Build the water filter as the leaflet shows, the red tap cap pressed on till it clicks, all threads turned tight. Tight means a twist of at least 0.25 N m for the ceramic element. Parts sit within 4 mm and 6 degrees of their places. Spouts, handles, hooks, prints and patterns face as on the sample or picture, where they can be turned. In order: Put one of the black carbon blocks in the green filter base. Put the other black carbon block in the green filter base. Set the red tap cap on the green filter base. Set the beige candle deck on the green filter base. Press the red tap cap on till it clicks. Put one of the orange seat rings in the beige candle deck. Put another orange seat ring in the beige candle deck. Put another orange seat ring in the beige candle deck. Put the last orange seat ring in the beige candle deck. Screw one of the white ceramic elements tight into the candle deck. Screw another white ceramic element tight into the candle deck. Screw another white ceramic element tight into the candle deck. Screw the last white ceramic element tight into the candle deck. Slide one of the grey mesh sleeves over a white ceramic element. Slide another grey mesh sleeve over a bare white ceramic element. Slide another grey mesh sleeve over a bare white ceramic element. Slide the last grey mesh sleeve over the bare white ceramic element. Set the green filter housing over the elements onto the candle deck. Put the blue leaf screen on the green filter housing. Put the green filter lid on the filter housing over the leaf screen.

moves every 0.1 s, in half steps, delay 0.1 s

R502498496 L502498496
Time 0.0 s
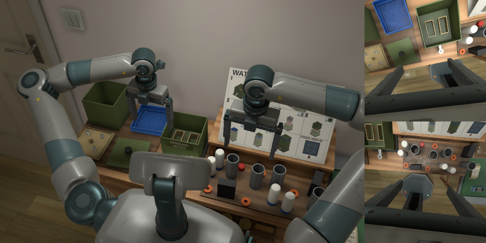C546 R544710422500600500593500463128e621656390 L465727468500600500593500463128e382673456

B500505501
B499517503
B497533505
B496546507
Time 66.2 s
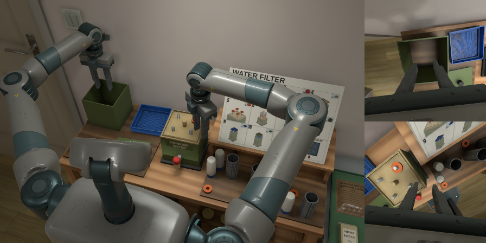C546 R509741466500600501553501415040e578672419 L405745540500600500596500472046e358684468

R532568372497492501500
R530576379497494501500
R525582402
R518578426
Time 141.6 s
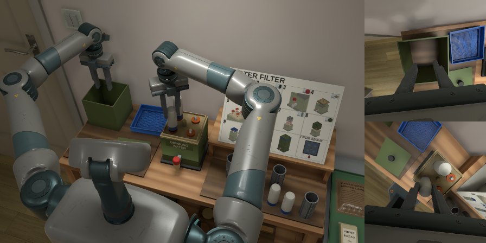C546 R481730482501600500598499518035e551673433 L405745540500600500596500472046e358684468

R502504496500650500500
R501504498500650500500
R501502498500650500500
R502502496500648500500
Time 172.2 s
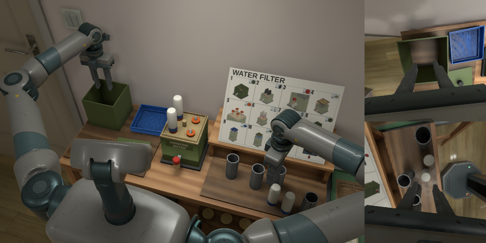C546 R570755427499600500446500416044e622679361 L405745539500600500596500472046e358684468

hold
hold
hold
hold
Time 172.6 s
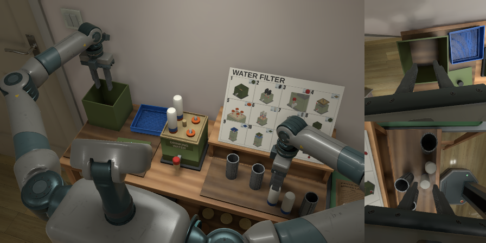C546 R573758425500600500455500411044e623682356 L405745540500600500596500472046e358684468

hold
hold
R498498499
hold
R496498498
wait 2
R498498499
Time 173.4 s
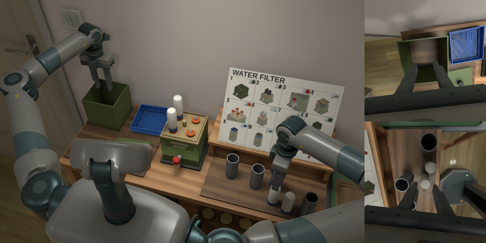C546 R573758425500600500455500411044e623682356 L405745540500600500596500472046e358684468

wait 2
R499516497500496500500
R499534497500492500500
R499556497
R498568499
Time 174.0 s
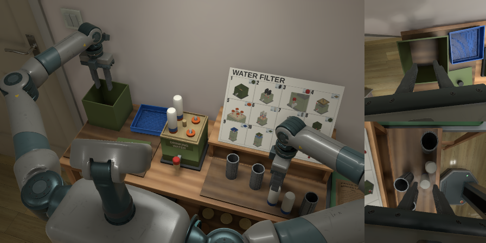C546 R573760425500600500456500410044e623683357 L405745540500600500596500472046e358684468

R501564498
R499552497
R499532497
hold
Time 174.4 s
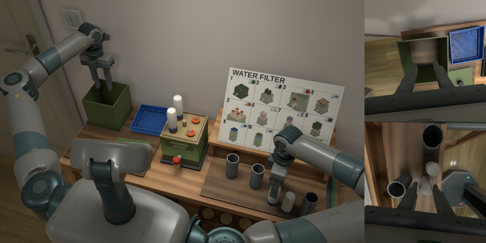C546 R573770425500600499458499409044e623688358 L405745540500600500596500472046e358684468

hold
R499500497501500498460
R499500497501500498460
R501498498500500500462
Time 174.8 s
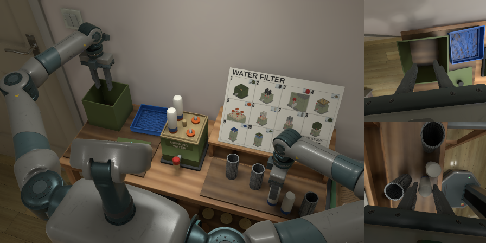C546 R573772425500600500458500409038e623689358 L405745540500600500596500472046e358684468

hold
hold
hold
hold
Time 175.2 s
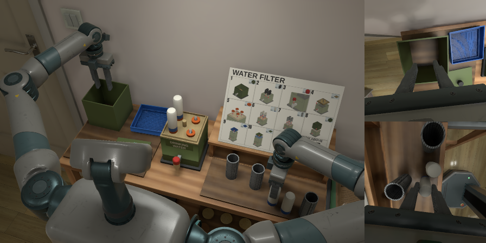C546 R573772425500600499458499409034e623689358 L405745540500600500596500472046e358684468

R499468497
R498436499e500470496
R498398499e497450494
R497376501500498500500
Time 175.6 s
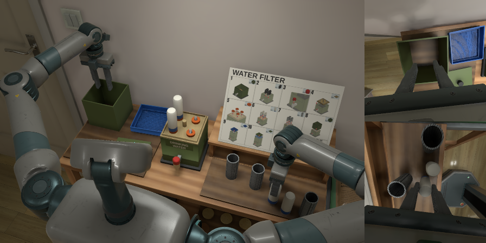C546 R573767425500600500458500409034e623687358 L405745540500600500596500472046e358684468

R485366510500486500500
R470368525500470500500
R450382545500448500500
R433400564500430500500
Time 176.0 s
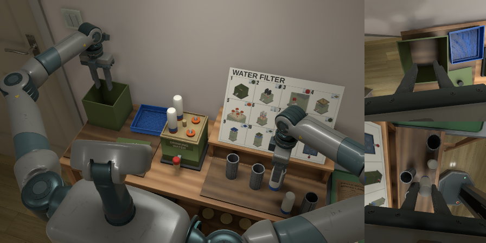C546 R571747427500600500466500406034e622678358 L405745539500600500596500472046e358685468

R418416578500414500500e450448612
R410430585500406500500e440452620
R402438590500402500500
R401448592502398501500
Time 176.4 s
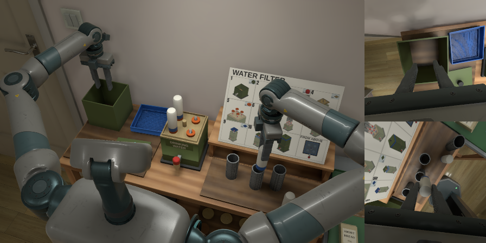C546 R558734440500600499511499401034e615670373 L405745540500600500596500472046e358684468

R399454593502396501500
R399460595502394501500e416484616
R399464595502394501500
R398468597502392501500
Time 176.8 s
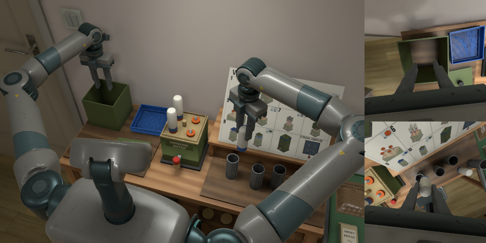C546 R543726455500600499563500423034e604666392 L405745540500600500596500472046e358684468

R397472596502392501500
R396476598502392501500
R397482596502392501500
R398488597502390501500e381510592
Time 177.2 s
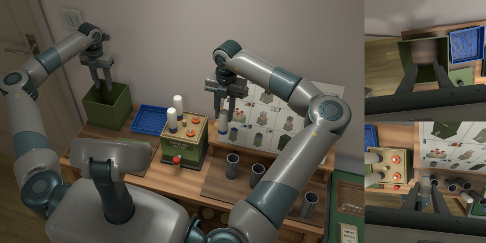C546 R526722471500600499596500471034e588665409 L405745540500600500596500472046e358684468

R398494597502390501500
R400504594502392501500
R414518581504408502500
R433528564504428502500
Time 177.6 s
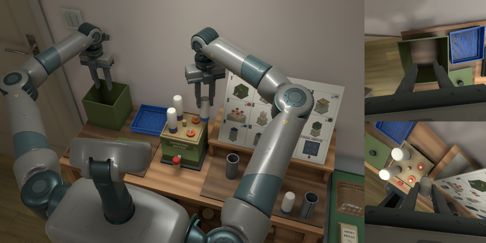C546 R510722487500600498596501529034e569667423 L405745540500600500596500472046e358684468

R461526538504454500500
R481516517
hold
hold
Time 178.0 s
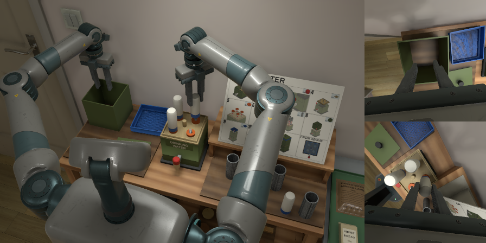C546 R503725494500600500585500553034e559670429 L405746540500600500596500472046e358684468

hold
hold
R504504497
R506508497498500499500
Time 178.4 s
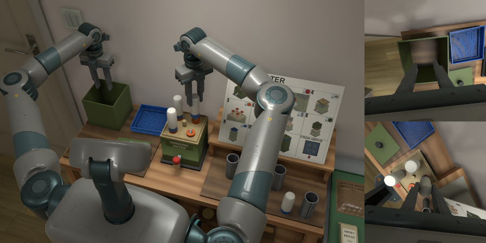C546 R503726494500600500585500553034e559671430 L405745540500600500596500472046e358684468

R506514497
R504516497
R502520496
R500522496
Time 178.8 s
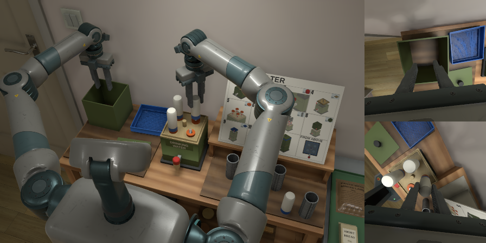C546 R504728494500600499585500553034e559672430 L405745540500600500596500472046e358684468

R502516496
hold
hold
hold
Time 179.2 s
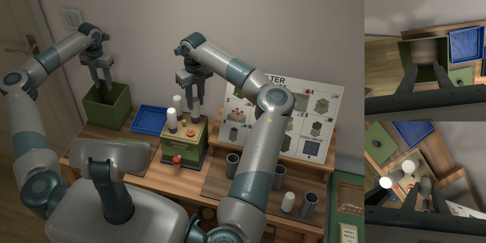C546 R503730494500600501585499553034e559673430 L405745539501600500596500472046e358684468

hold
R502504496499546502504
R502504496499590502500
R502504496499626502500
R502504496499642502500e492488502
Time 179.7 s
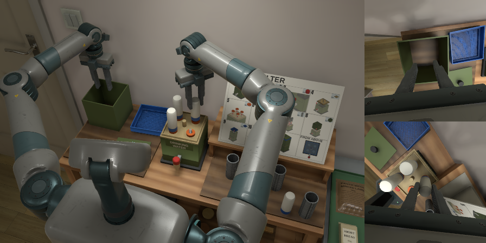C546 R503730494500600500593499538035e559673430 L405745540500600500596500472046e358684468

R504504497499646502500
R504504497499648502500
R504504497499648502500
R504504497499650502500
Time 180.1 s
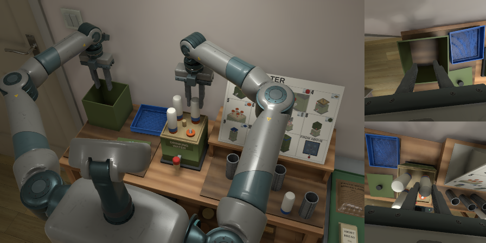C546 R503730494500600500593500463035e559670429 L405745540501600500596500472046e358684468

R504504497499650502500
R504504497500650500500e495484497
R502502496502648501500
R502502496502648501500
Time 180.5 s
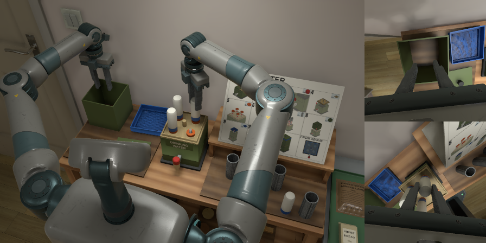C546 R503730494500600500537500407035e559668429 L405745540500600500596500472046e358684468

R502502496502648501500
R502502496500650500500
R502502496500650500500
R502502496500650500500e488478498
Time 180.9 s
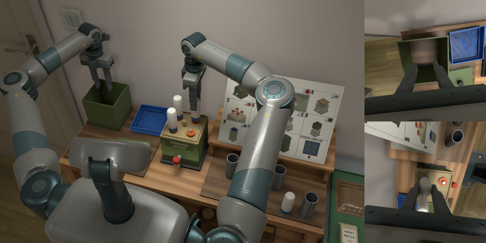C546 R503730494500600500459500409035e558664428 L405745540500600500596500472046e358684468

R502502496501648498500
R502502496501648498500
R502502496501648498500
R502502496501648498500
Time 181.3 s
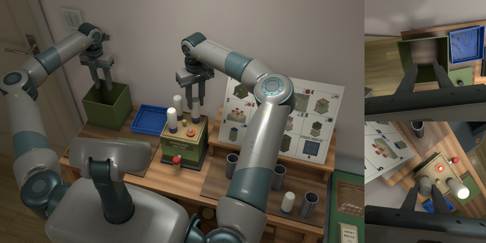C546 R503730494499600500406499466035e557660427 L405745540500600500596500472046e358684468

R502502496501648498500
R502502496499650497500e477474496
R502502496498650499500
R502502496498650499500
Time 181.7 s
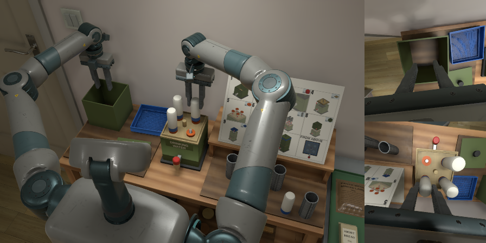C546 R503730494499600500410499544035e556656426 L405745540500600500596500472046e358684468

R502502496498648499500
R502502496498648499500
R502502496498648499500e465470497
R502502496498644499500
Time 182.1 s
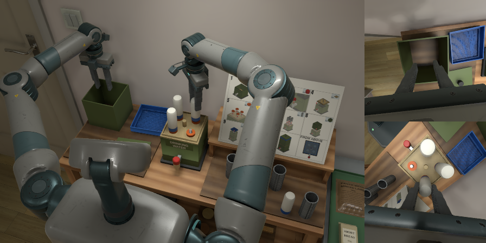C546 R503730494500600501470499595035e553650424 L405745540500600500596500472046e358684468

R502502496498626499500
R502502496498602499500
R502502496498566499500
hold
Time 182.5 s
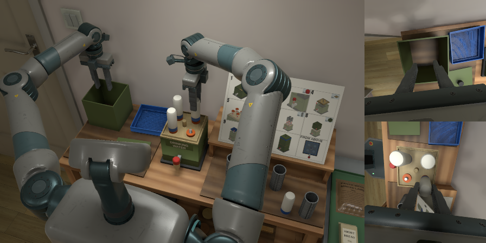C546 R503730494500600501540499592035e549645423 L405745540501600500596500472046e358684468

hold
hold
hold
hold
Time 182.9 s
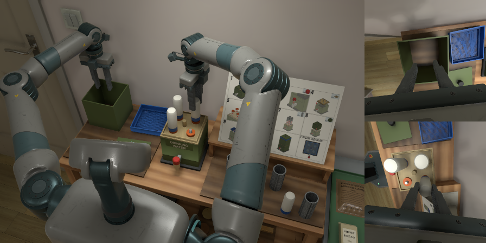C546 R503730494500600500553500585035e548644423 L405745540500600500596500472046e358684468

R502502496498490499510
R502502496498474499508
R502500496498438499500
R502496496500402500500
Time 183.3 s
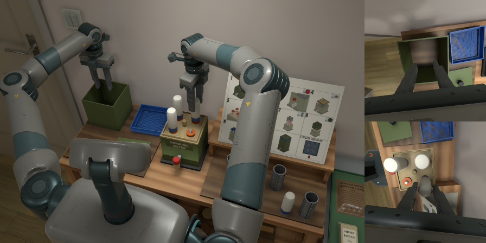C546 R504731494501600500550500587042e548644423 L405745540500600500596500472046e358684468

R502496496499376502500
R502496496499362502500
R502498496499358502500
R501498498502356501500
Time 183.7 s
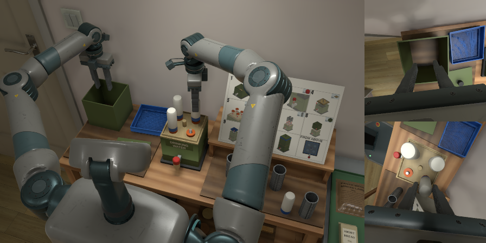C546 R504731494500600500493500600043e551649424 L405745540500600500596500472046e358684468

R501498498502356501500
R501496498502356501500
R502496496500356500500e508532511
R502496496500356500500
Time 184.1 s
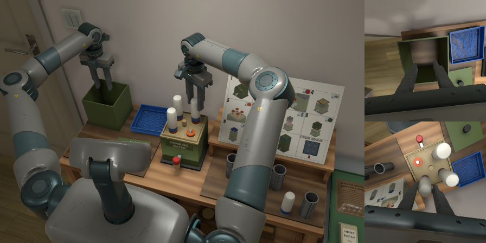C546 R504731494500600500424500565043e555654425 L405745540500600500596500472046e358684468

R502498496500356500500
R500498496500356500500
R502500496500356500500
R502500496500356500500
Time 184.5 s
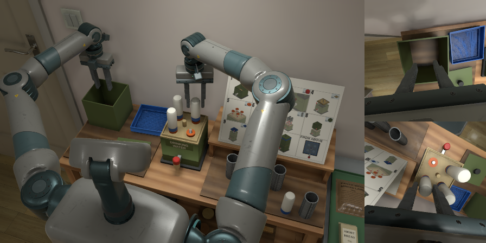C546 R504730494500600500400500493043e556658426 L405745540501600500596500472046e358684468

R502498496500354500500
R500498496499354502500
R500498496499354502500e500524509
R502498496499356502500
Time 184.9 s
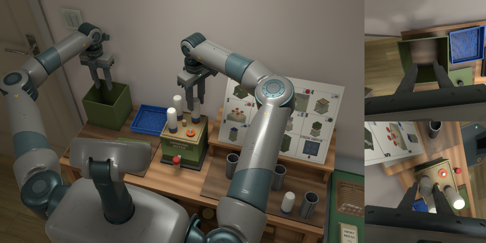C546 R504730494500600500435500424043e558663428 L405745540500600500596500472046e358684468

R501498498500356500500
R502498496500356500500
R500498496500356500500
R500498496500356500500
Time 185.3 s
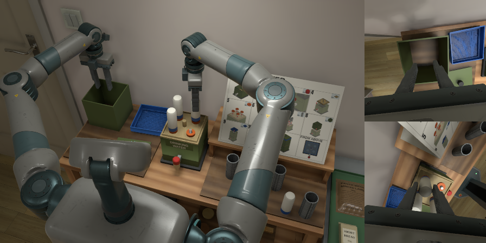C546 R504730494500600500509500400043e559666428 L405745540500600500596500472046e358684468

R502498496500356500500
R502500496500364500490
R502500496500404500500
R502498496500458500500
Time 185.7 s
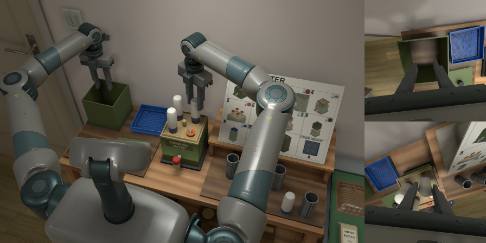C546 R503730494500600500576500435035e559670429 L405745540500600500596500472046e358684468

R502500496500528500500
R502500496500584500500e494490499
R502500496500620500500
R501500498500636500500
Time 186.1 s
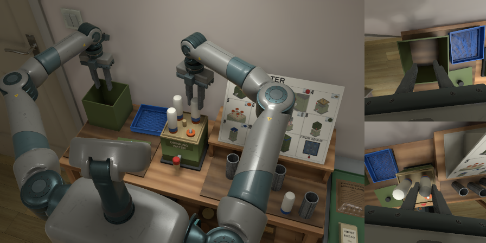C546 R504730494500600500578500438035e559670429 L405745540500600500596500472046e358684468

R501500498500642500500
R501502498500644500500
R501502498500644500500
R502502496500642500500e493480496
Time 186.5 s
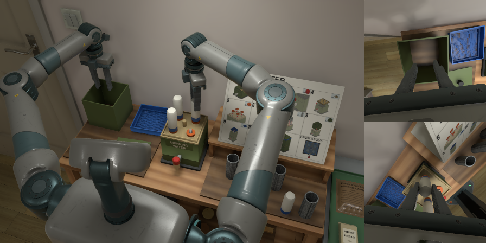C546 R504730494500600500515500401035e559667429 L405745540500600500596500472046e358684468

R502502496500642500500
R502502496501642498500
R502502496501644498500
R502502496500644500500
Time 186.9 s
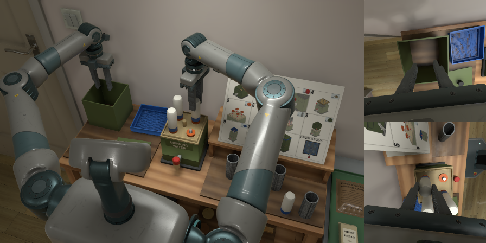C546 R504730494499600500441500419035e558663428 L405745540500600500596500472046e358684468

R502502496500644500500
R501502498500642500500
R502502496500642500500e482476499
R502502496500642500500
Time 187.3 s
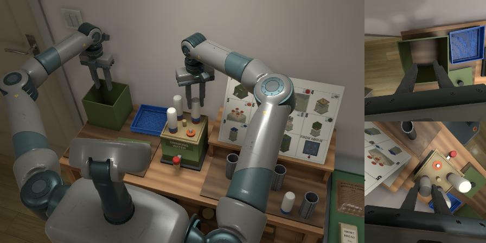C546 R504731494500600500401500485035e557660427 L405745540500600500596500472046e358684468

R502502496500644500500
R502502496498644499500
R502502496498644499500
R502502496498644499500
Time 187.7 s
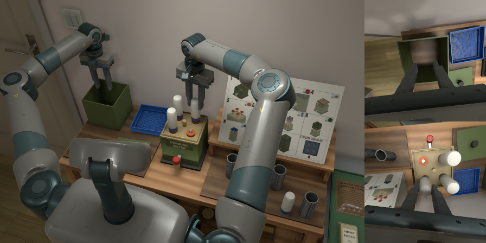C546 R503731494500600500419500559035e555655426 L405745540500600500596500472046e358684468

R502502496500642500500
R502502496500642500500e470470497
R502502496498642499500
R502502496498640499493
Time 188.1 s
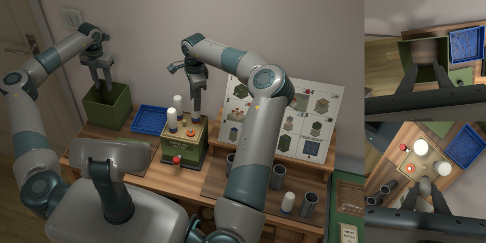C546 R503731494500600500484500599035e553650424 L405745540500600500596500472046e358684468

R502502496498624499500
R502502496498600499500
R502502496498564499500
R502502496498534499500
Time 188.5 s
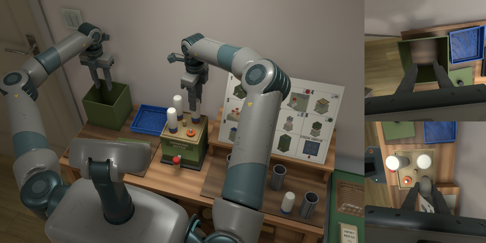C546 R503731494500600500551500586035e548645423 L405745540500600500596500472046e358684468

hold
hold
hold
hold
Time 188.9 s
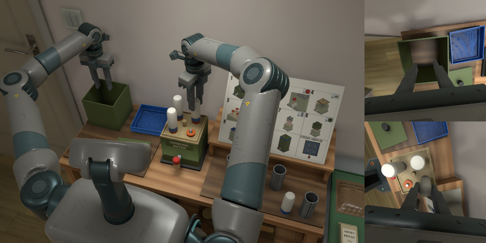C546 R503731494500600500563500577035e547644423 L405745540500600500596500472046e358684468

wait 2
R502502496498490499510
R502502496498474499509
R502500496500436500500
R502498496500398500500
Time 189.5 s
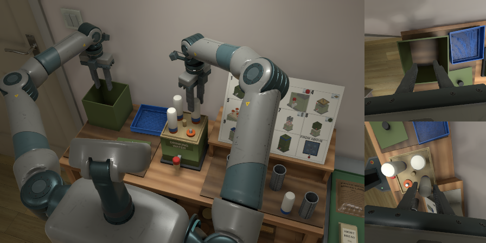C546 R504731494500600500560500580044e547644423 L405745540500600500596500472046e358684468

R500496496500370500500
R502496496500358500500
R502496496500354500500
R502496496500354500500
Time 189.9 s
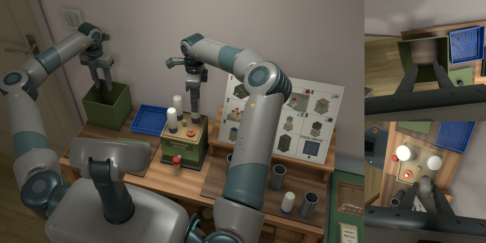C546 R503731494500600500504500600044e551649424 L405745540500600500596500472046e358684468

R502498496500352500500
R502496496500352500500
R502498496499352502500
R501496498501352503500
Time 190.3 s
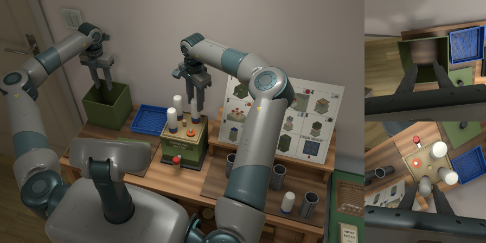C546 R504731494501600500430501572044e554654426 L405745540501600500596500472046e358684468

R502498496499352502500e509532509
R501498498502352501500
R502498496500352500500
R500498496500352500500
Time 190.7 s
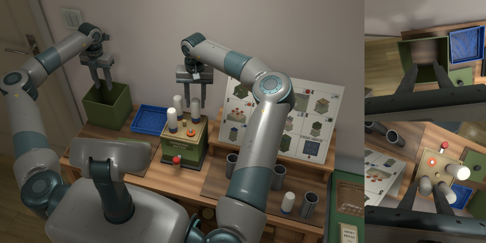C546 R504731494500600500400500499044e557659427 L405745540500600500596500472046e358684468

R502498496500352500500
R502498496500352500500
R502498496499352502500
R500500496499352502500
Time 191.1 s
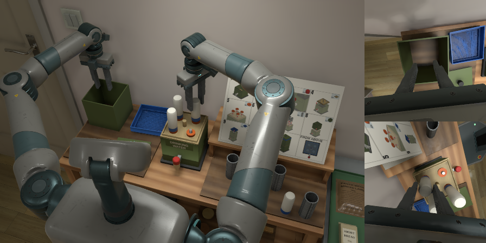C546 R504731494500600500432500427044e558663428 L405745540500600500596500472046e358684468

R500498496499352502500e498524508
R502498496500352500500
R502498496500352500500
R502498496500352500500
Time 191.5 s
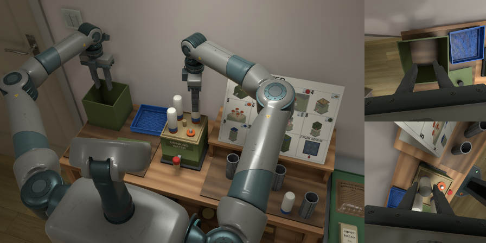C546 R504731494500600500506500400044e559667428 L405745540500600500596500472046e358684468

R501498498500352500500
R499500497500360500489
R500498496500402500500
R500498496500458500500
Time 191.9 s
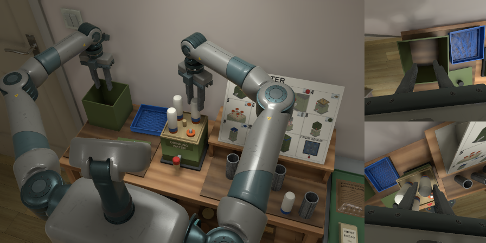C546 R504731494500600500576500435035e559670429 L405745540500600500596500472046e358684468

R502498496500528500500
R502500496500584500500e493490501
R502500496500620500500
R502500496500636500500
